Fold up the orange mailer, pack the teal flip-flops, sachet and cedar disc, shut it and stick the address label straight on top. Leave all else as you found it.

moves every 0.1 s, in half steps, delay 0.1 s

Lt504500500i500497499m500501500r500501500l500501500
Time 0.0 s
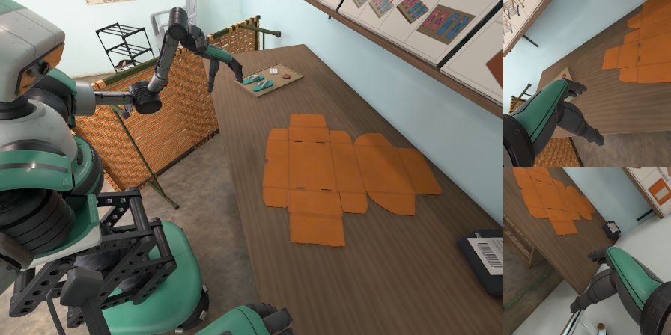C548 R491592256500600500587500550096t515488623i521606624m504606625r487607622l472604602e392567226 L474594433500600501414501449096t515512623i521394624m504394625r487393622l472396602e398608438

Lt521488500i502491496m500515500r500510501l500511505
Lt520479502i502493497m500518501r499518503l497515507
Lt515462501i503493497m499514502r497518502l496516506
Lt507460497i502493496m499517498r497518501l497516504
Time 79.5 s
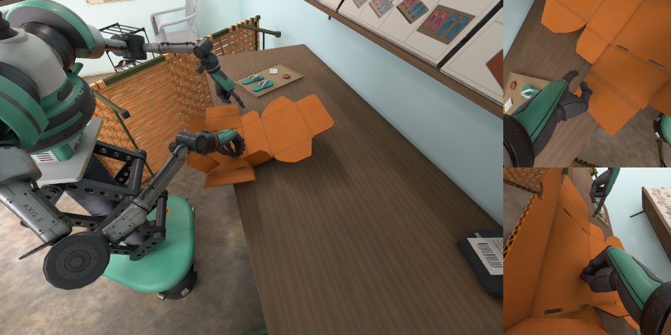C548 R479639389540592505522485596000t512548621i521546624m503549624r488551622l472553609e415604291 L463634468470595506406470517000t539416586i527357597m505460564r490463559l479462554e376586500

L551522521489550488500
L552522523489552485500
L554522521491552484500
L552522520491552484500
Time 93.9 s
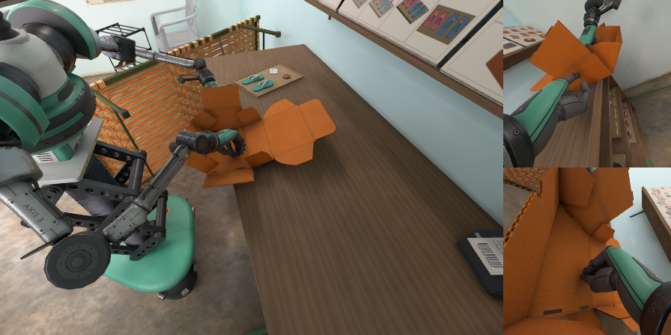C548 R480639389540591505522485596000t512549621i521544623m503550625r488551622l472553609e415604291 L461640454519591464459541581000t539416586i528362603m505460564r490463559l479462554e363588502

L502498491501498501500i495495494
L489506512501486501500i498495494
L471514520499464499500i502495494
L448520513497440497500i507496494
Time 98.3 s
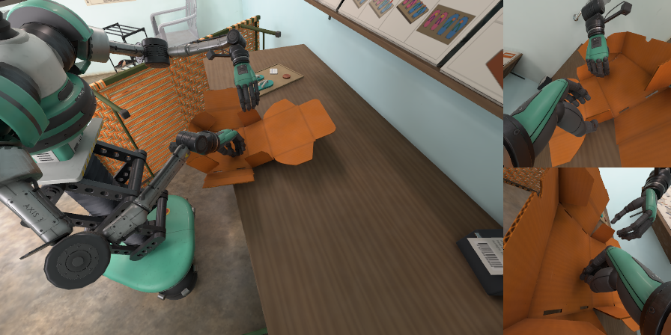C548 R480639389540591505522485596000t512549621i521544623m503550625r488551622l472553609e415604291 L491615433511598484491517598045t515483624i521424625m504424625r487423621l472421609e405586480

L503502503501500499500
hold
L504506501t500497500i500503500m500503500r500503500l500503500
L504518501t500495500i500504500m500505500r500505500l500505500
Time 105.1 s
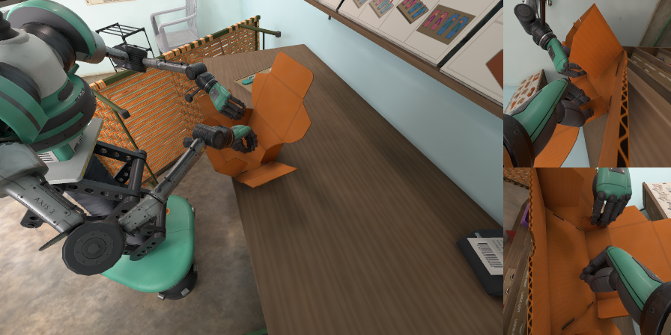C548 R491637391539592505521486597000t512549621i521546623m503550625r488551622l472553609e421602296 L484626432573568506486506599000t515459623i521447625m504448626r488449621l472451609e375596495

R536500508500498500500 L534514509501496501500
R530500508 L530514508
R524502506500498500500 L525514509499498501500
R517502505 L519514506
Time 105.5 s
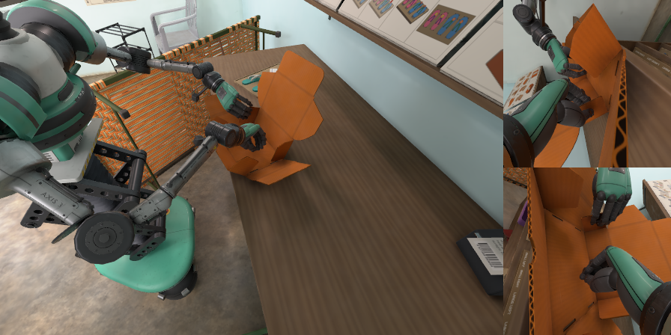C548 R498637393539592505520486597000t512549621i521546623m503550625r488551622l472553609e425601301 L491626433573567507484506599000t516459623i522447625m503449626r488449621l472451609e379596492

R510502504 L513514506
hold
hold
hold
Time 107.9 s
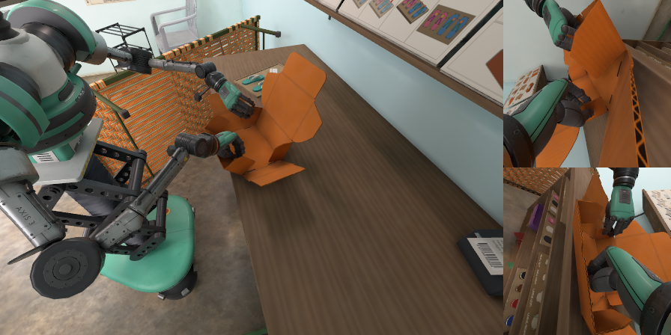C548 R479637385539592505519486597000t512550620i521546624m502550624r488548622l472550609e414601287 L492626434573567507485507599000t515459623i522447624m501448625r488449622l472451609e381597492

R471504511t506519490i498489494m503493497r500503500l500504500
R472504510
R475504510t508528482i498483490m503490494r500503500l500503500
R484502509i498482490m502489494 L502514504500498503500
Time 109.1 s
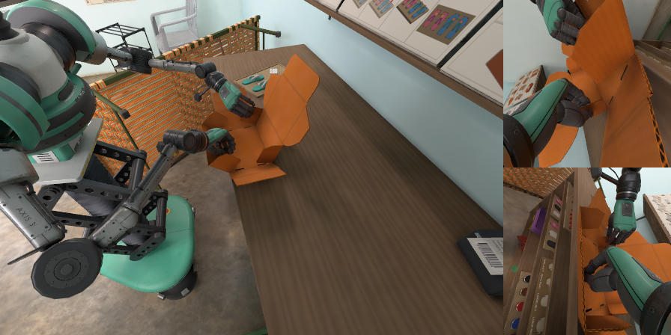C548 R472636388539592505519486597000t513550621i521546624m508553626r488551622l472553609e412603287 L492626434573567507484506599000t514459623i519448624m503448626r488447622l472451609e381597491

R505458512522510506500t502488502i500513501m497507499r500511500l500510501
R495462514540518512500t502476504i500519502m499512500r500515500l500512500
R491464513550520516500i500516502m499512501
R488462513552518517500i500513501m499508500l501507499
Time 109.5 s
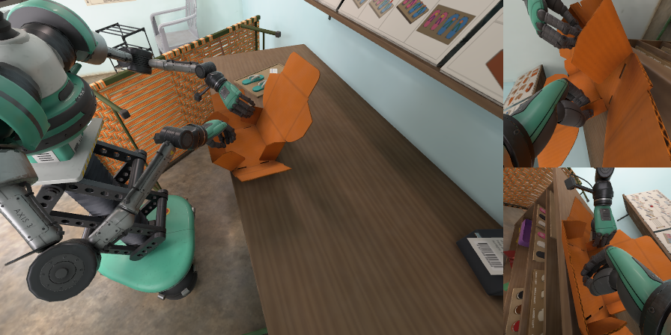C548 R471627391535591521529468590009t514537623i521559625m505562626r488564622l472564610e411604287 L492626434573568507484506599000t515459623i519448624m503448626r488448621l472451609e381597492

R485464514555516517500i500505500r500502500
R479468514555516517500
R474470511555516517500l500501500
R467472510555514517500
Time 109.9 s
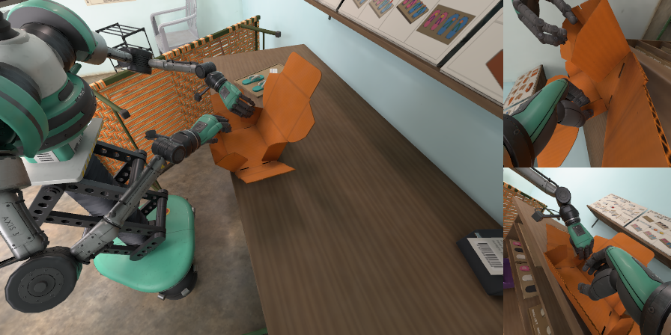C548 R467619395529580552545441567026t515526625i521567625m504567625r488568622l473569609e400608284 L492626434573568507484506599000t515459623i519448624m503448625r488448621l472451609e381597492

R456478507555512517500
R444486503553514516500
R426506493542514513500
R414528485527512508500
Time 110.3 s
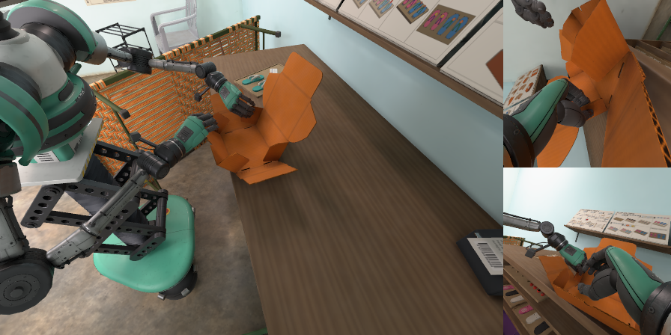C548 R456614397527558577558426535026t515526625i521567625m504567625r488568622l473570609e382613285 L492626434573568507484506599000t515459623i519448624m503448625r488448621l472451609e381597492

R422554479500508503500 Lt507465481i500519491m502515491r501506497
R441574476473504497500
R463586478456500492500
R485590481446494489500
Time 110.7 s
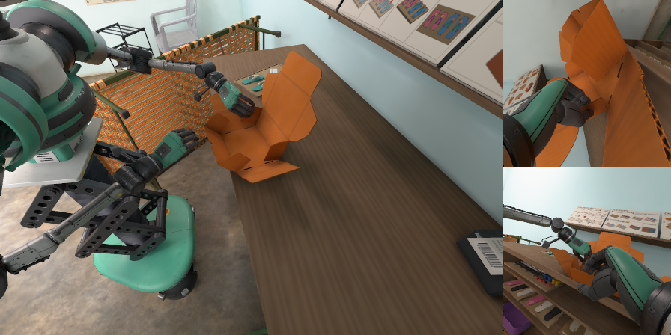C548 R440627392531563572560429536026t515526625i521567625m504567625r488568622l473570609e361610283 L492626434573568507484506599000t515459624i521448625m503448625r488449621l472451609e381597491

R499588483444488487500
R503578484448486489500
R504550490467492492500
hold
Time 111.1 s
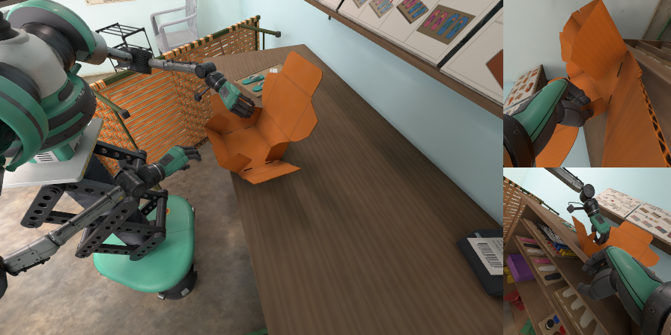C548 R439645387533582546550443565026t515526625i521567625m504567625r488568622l473570609e361610283 L492626434573568507484506599000t515460624i521448625m503448625r488449621l472451609e381597492

hold
hold
hold
hold
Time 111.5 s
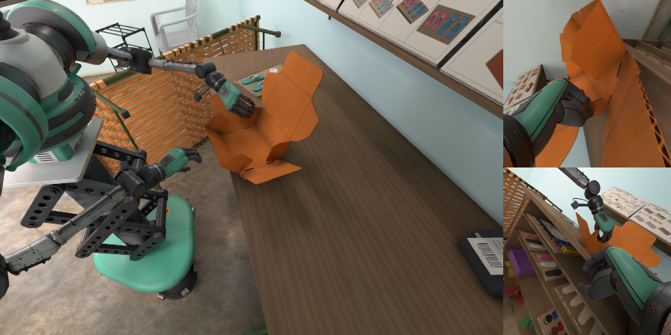C548 R439646387533583545549444567026t515526625i521567625m504567625r488568622l473570609e361610283 L492626434573568507484506599000t515460624i521448625m503448625r488449621l472451609e381597492

hold
hold
R501500501
hold
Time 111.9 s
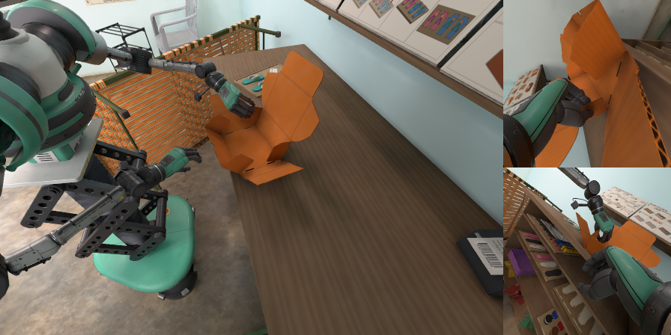C548 R439646387533583545550444567026t515526625i521567625m504567625r488568622l473570609e361610283 L492626434573568507484506599000t515460624i521448625m503448625r488449621l472451609e381597492

hold
Rt515517498i500512500m500490499r500489499l500488499
Rt517531489i499518501m501484493r500484494l501485497
Rt514537481i500518501m501485493r501484494l503486497
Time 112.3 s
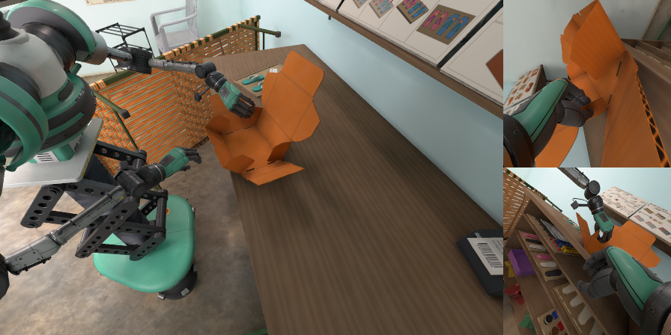C548 R439646387533583545550444567018t523535624i521574626m504562625r487561621l472563609e361610283 L492626434573568507484506599000t515460624i521448625m503448625r488449621l472451609e381597492

Rt508534475i501518499m501485491r502485492l505488495 Lt506465481m502516491r500504498
Rt503528473i502517498m501487490r502486491l505488494
Rt501518480i502517497m500487490r502487490l504488493
Ri502517495m500488488r501488489l504489492
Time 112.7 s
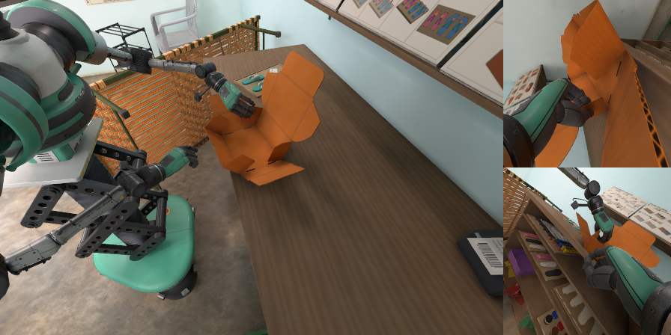C548 R439646387533583545550444567000t534578595i522598625m505542612r490541610l478545602e361610283 L492626434573568507484506599000t515460624i521448625m504449625r487449621l472451609e381597492

Rt500503496i502517494m500489488r502489489l504490492
Rt500501501i502516493m500490488r501490488l504491491
Rt504499499i501515492m500494489r501491488l505492490
Rt507500497i501512493m500497492r501494489l507496492
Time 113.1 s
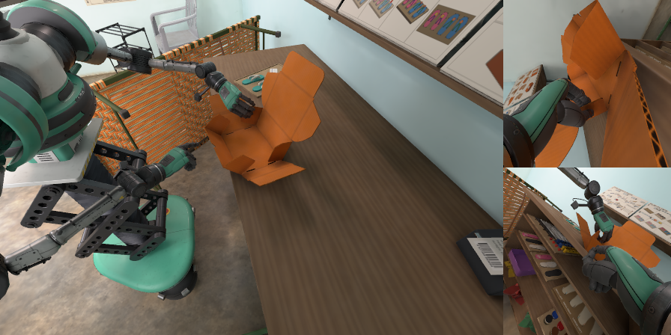C548 R439646387533583545550444567000t535584588i525619617m505528597r491527595l481531591e361610283 L492626434573568507484506599000t515460624i521448625m504449625r487449621l472451609e381597491

Ri501510493m500499494r501497492l506498493
Ri501508493m500500494r500499494l505499494
Rt499499500i501506495m500501495r499500494l504500495
Ri501508492m500501495r499501495l504500495
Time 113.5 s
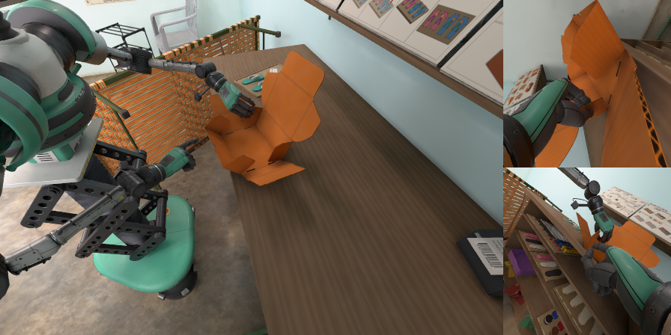C548 R439646387533583545550444567000t541584585i526632608m505526588r493523585l482528583e361610283 L492626434573568507484506599000t515460624i521448625m504449625r487449621l472451609e381597491

Ri501508492m500501495r499501495l504500495
Rt499500501i500506493m500501495r500501495l503500495
Ri500505494m500502495r499501495l503500495
Rt499500500m500502495r499502496l503500495
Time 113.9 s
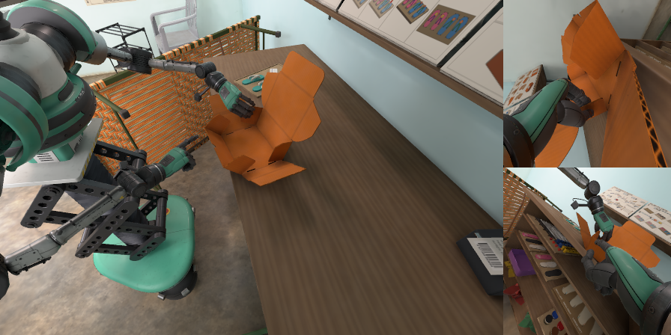C548 R439646387533583545550444567000t540583586i526641599m505528581r492524577l482528578e361610283 L492626434573568507484506599000t515460624i521448625m504449625r487449621l472451609e381597491

Rm500502496r499502496l502500495
Rm500502496r499502496l502500495
Rm500503496r499503496l502501495
Rm500503496r500503496l502501495
Rm500503496r500503496l502501495
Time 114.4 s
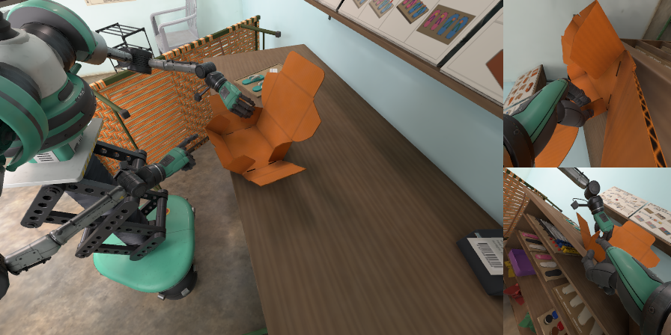C548 R439646387533583545550444567000t539583586i527644597m505531574r492527570l482528572e361610283 L492626434573568507484506599000t515460624i521448625m504449625r487449621l472451609e381597491

Rm500503496r499503496l501501495 Lt501482493i500506497m500503496r499492502l499495500
Rm500503496r499503497l501501496 Lt503479491m501509494r500490501l499493500
Rm500503496r499503497l501502496 Lr502491500l498489502
Rm500503496r499503497l501502496 Lt503481492r501490500l498486502
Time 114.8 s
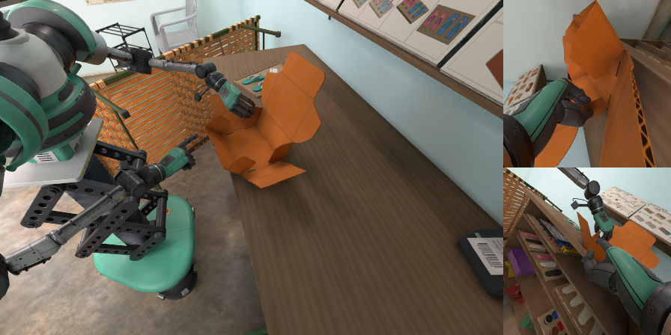C548 R439646387533583545550444567000t539583586i527644597m505535569r491531565l482529566e361610283 L492626434573568507484507598000t515459623i521446625m504447625r487443622l472447609e381597491

Rm500503497r499503497l501502496 Lm499510494r499488501l499486501
Rm500503498r499504497l500502496 Lr498487501l501488500
Rr499504497l500502497 Lm500509494r498487501l502488499
Rl500502497 Li499507496l503488498
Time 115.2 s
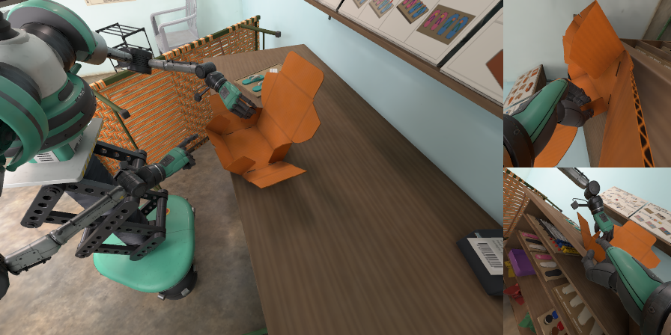C548 R439646387533583545550444567000t539583586i527644597m505539564r491535560l481532562e361610283 L492626434573568507484507598000t515459623i522446625m504447625r487429623l470430611e381597491

Rl500502497
R500500500l500503497
Rl500503497
Rl500503497
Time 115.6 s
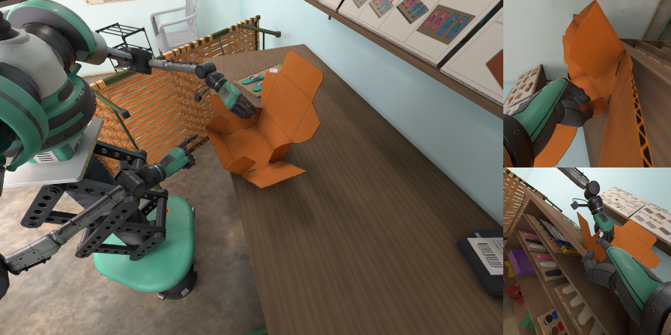C548 R439646387533583545550444567000t539583586i527644597m505540564r490538558l480534558e361610283 L492626434573568507484507598000t515458623i521445624m506446624r486420623l473418609e381597491

Rl500502498
R503502503499498501500
R521510513499488501500l500501499
R541520523500476500500
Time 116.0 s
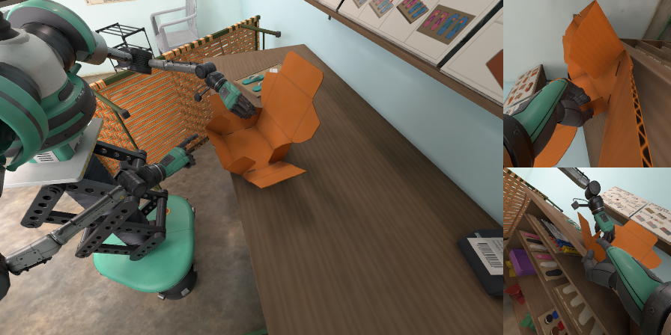C548 R439646388532583545549445568000t539583586i527644597m505540564r490538558l479537555e361610283 L492626434573568508484507598000t515458623i521445624m506446624r486420623l473418609e381597491

R550524526501472501500
R549524523500472503500e646462484
R542512516499480501500
R532492507496492502500
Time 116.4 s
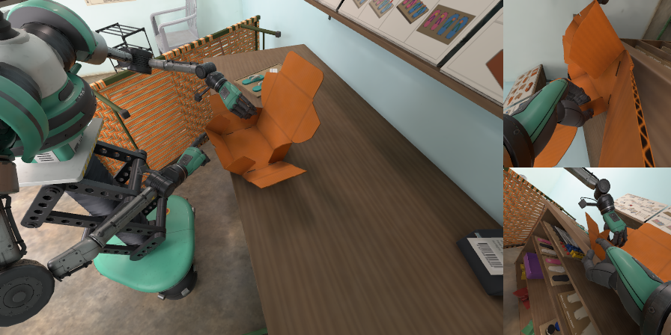C548 R450651393523584550535445576000t539583586i527644597m505540564r490538558l479538554e389606279 L492626434573568508484507598000t515458623i521445624m506446624r486420623l473418609e381597491

R519480503495500503500
R512480505495502503500
R509482505493504502500 L501510499
R509484505493508502500 L504510496
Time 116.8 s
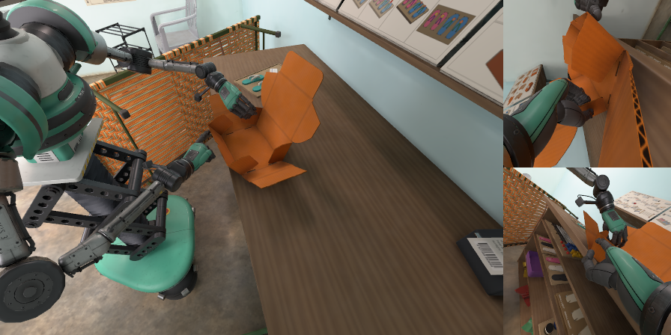C548 R453647394521586547536449578000t539583586i527643597m505540564r490538558l479538554e395605280 L492626434573568508484507598000t515458623i521445624m506446624r486420623l473418609e381597491

R507486507495510503500 L505510494501496501500
R506486508495512503500 L507512493
R505488507495512503500 L507512490499496501500
R503492505495512503500 L508512491499496501500
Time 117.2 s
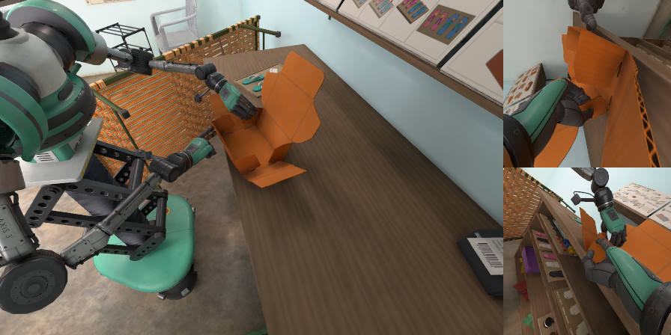C548 R454644395522588541543453577000t539583586i527643597m505540564r490538558l479538554e391611284 L493626433573567509482506598000t516458623i521445624m506446624r486420623l473418609e382597490

R505492507495512503500i499501499 L508514491500496503500
R505492507496512502500 L509514490500494503500
R506494505496512502500i498501499 L508514491
R504496504495510503500 L505514494501498501500
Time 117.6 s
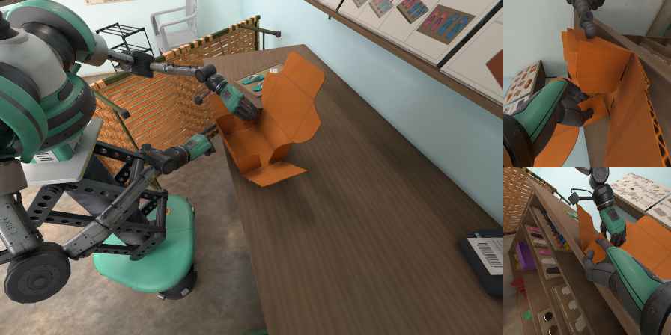C548 R454643396524590536550456575000t539583586i527644597m505540564r490538558l479538554e386616290 L495626430573568512478507597000t516457623i522443624m506446624r486420623l473418609e383599488

R507494504497508503500i497500500 L504514496501498501500
R507496504497506503500
R506498503i497500501
hold
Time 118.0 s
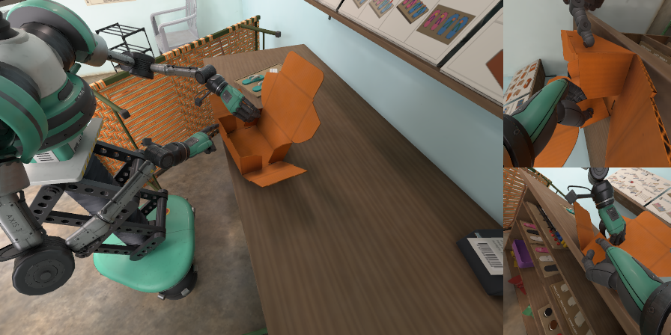C548 R455642397524591533554459574000t539583586i526643597m505540564r490538558l479538554e384618294 L495627430573567513477506597000t516457623i522443624m506446624r486420623l473418609e384600487

R503500500i499500501
Ri500499500
Ri502504494
Ri502505494 L499512501500500500500
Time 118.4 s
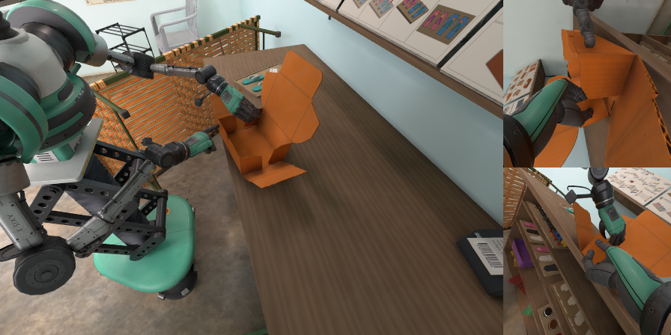C548 R455642397524591533554459574000t539583586i526642600m505540564r490538558l479538554e385618294 L495627430573567513477506597000t516457623i522443624m506446624r486420623l473418609e384600487

Ri502505494 L495514503501500499500
R504500501i501505493 L492516503503502494500
Ri499504493 L489518503505502491500
R503500503i498504493 L488520505507502490500
